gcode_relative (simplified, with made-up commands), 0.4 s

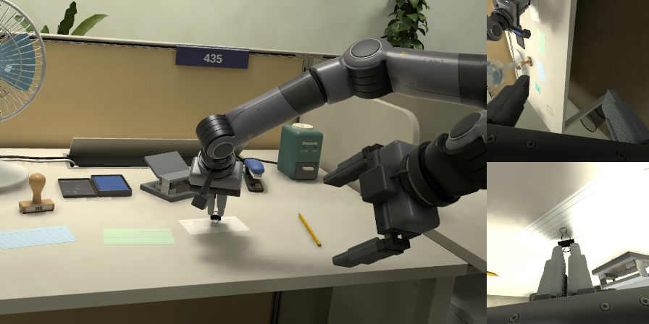R 377 -695 37, -25 -51 -82, 91 -42 -1, 9. L 396 -203 207, 25 -74 -62, 11 66 -74, 94. Camera 790 418 466, -37 -89 -27, -93 35 10

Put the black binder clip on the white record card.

T1 G91 G1 X0.3 Y-0.4 Z-14.6 A0.0 B0.0 C0.0 S0.0
